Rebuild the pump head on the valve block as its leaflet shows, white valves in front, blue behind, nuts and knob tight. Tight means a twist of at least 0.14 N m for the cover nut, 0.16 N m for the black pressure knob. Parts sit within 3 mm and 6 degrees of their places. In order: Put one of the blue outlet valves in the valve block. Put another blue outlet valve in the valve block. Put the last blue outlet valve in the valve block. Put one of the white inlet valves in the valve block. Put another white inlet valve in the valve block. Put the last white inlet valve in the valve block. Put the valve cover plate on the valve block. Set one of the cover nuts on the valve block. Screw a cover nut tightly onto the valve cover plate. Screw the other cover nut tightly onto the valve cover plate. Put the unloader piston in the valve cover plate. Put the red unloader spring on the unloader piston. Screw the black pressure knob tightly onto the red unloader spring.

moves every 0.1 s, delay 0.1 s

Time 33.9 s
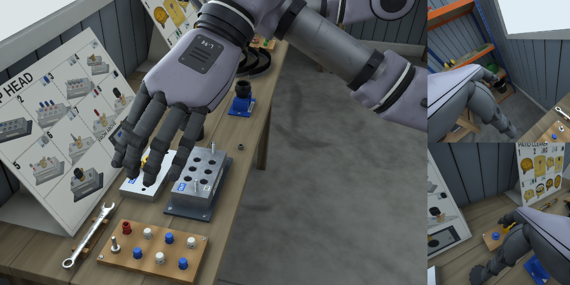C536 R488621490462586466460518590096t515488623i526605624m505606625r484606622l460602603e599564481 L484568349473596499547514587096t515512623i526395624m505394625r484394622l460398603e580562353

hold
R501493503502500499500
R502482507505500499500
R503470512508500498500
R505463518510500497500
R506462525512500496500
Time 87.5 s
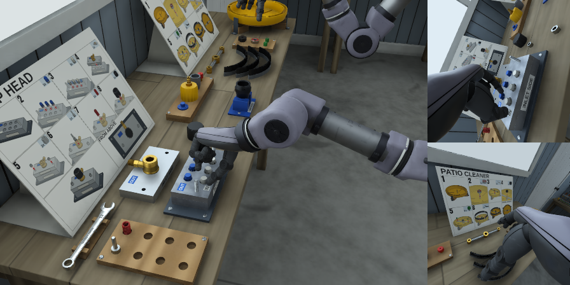C536 R528598563469594490460497591096t515488623i526605624m505606625r484606622l460602603e611613542 L495633414456588484564518425019t515478624i522432626m505457569r488458560l472460554e608607383

L482471509r500501504l500501504
L478479512r500501504l500501504
L481490511l500501502
L489497507m500500501
hold
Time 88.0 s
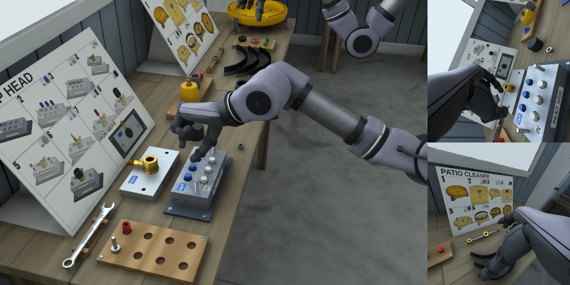C536 R528598563469594490460496592096t515488623i526605624m505606625r484606622l460602603e611613542 L486623419456588484564518425018t515477624i522431626m505457574r489459566l473462559e596608391

hold
hold
hold
Lt500504501i500494501m500500504
Lt500514502i502483502m500495522
Lt500526501i503473501m500471544
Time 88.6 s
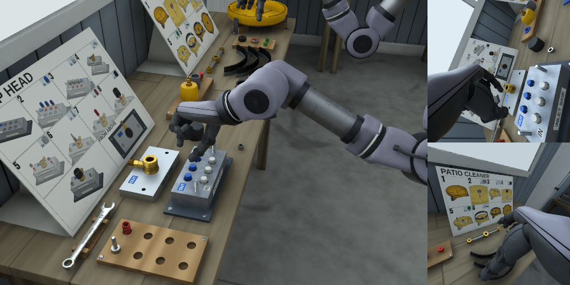C536 R528598563469594490460497591096t515488623i526605624m505606625r484606622l460602603e611613542 L486623419456588484564518425022t515479625i523427626m505457577r489459566l473462559e596608391

Lt500529498i502474498m500448543
Lt501521496i502482496m500445525
Lt501511497m500467505
Lm500484500
Lt500502500
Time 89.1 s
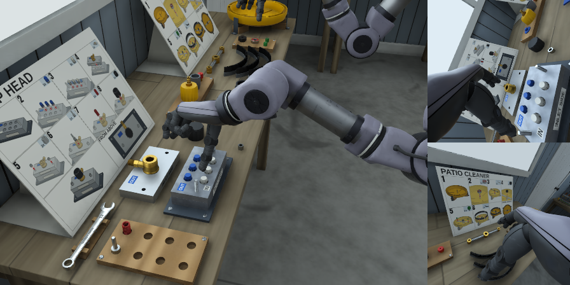C536 R528598563469594490460497591096t515488623i526605624m505606625r484606622l460602603e611613542 L486623419456588484564518425096t515511623i525399626m505398625r489459566l473462559e596608391

hold
hold
L492501504498509500500t500494501i500498499m500502500
L483503509496519501500t500490501i500502499m500505500
L478502511495524501500t500488501i500505499m500508500
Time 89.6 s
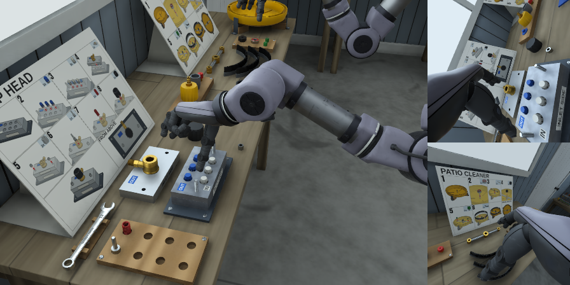C536 R528598563469594490460497592096t515488623i526605624m505606625r484606622l460602603e611613542 L484623420454588486557517420096t515509624i525400626m505395625r489459566l473462559e595608392

L479502511495526500500t500489500i499508499m500510500
L480502510495525500500t500489500i499508499m500511500
L479503510495526501500t500489500i499509500m500511500
L478504510495526501500i499510500m500511500
L479506510495526501500t500494500i499506500m500510500
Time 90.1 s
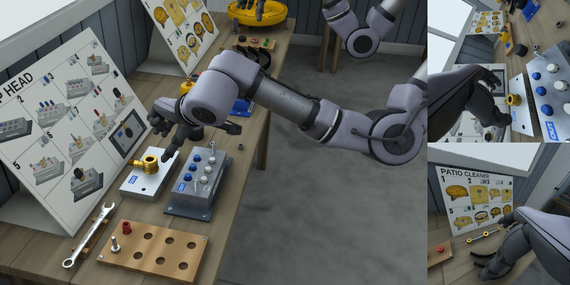C536 R528598563469594490460496592096t515488623i526605624m505606625r484606622l460602603e611613542 L472625426450587500514509401064t515491624i524413625m505411625r489459566l473462559e578602399

L481509509495525501500i499505500m500505500
L485514507495524500500t499500500i500501500m500501500
L492518505496518500500t500495500i500504500m500502500r500500499
L497518502497511500500t499500500i500501500m500501500r500501500
L501514499t500496500i500503500m500503500
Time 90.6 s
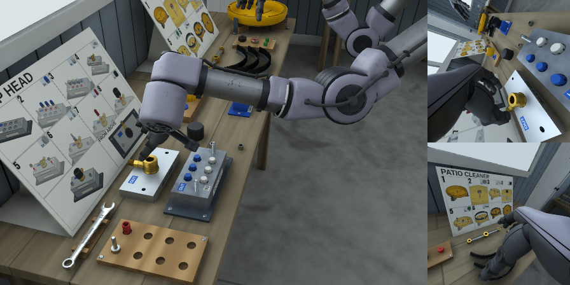C536 R528598563469594490460496592096t515488623i526605624m505606625r484606622l460602603e611613542 L464632430452587514474501404051t515485624i523420625m505419625r489460565l473462559e557587414

L501505500499501500500t500501500i500500501m500501500r500500501
L500501500t500501500i500499500
Li500499500
hold
L500502500t500498500i500502500m500502500
L500510500t500495500i500505500m500505500
